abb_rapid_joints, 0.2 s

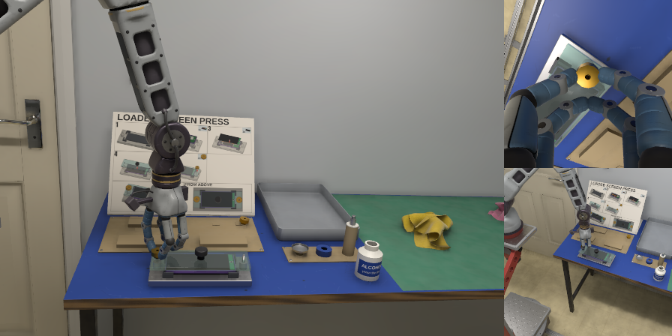R joints 70 41 121 1 17 -106, 399 -431 60, 0 0 -100, 82 57 1, 20, tips 18 -18 146, 18 18 146, -18 5 141, -18 -6 141. Torso joints 487. Base. Camera -488 -453 540, 94 -17 -31, -15 -99 8
MoveAbsJ [70.1,41.3,121.4,0.9,17.4,-105.5], vmax, fine, tool0;
g_MoveTo 20.2;
Set_thumb [18.0,-17.9,145.8];
Set_index [18.4,18.3,146.1];
Set_middle [-18.4,5.3,141.1];
Set_ring [-18.4,-5.8,141.0];
Set_torso [487.1];
Set_base [0.0,0.0,0.0];

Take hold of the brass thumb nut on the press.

MoveAbsJ [71.3,41.2,121.4,1.0,17.6,-76.3], vmax, fine, tool0;
g_MoveTo 5.5;
Set_thumb [18.0,0.0,138.3];
Set_index [18.4,-8.5,133.5];
Set_middle [-18.4,-6.1,135.1];
Set_ring [-18.4,5.5,135.3];
Set_base [0.0,-0.1,0.0];
